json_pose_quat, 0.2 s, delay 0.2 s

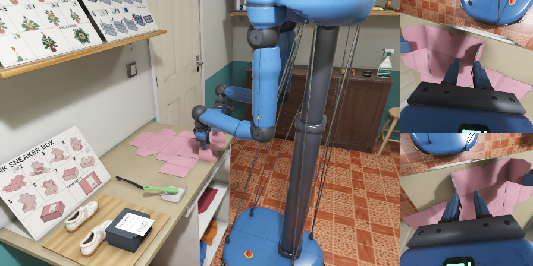R 371 -109 90, 0 33 -94, -5 94 33, 34. L 362 77 90, 3 -34 -94, -5 94 -34, 34. Base. Camera -153 1226 807, 38 -80 -46, -91 -41 -3
{"right": {"position": [0.371, -0.109, 0.090], "rotation": [0.002, -0.023, 0.985, 0.169], "gripper": 0.034}, "left": {"position": [0.362, 0.077, 0.090], "rotation": [0.010, -0.025, 0.985, -0.171], "gripper": 0.034}, "base": [0.000, 0.000, 0.000]}

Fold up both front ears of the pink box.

{"right": {"position": [0.376, -0.091, 0.086], "rotation": [-0.007, -0.021, 0.978, 0.209], "gripper": 0.029}, "left": {"position": [0.366, 0.064, 0.077], "rotation": [0.003, -0.027, 0.979, -0.204], "gripper": 0.036}, "base": [0.000, 0.000, 0.001]}
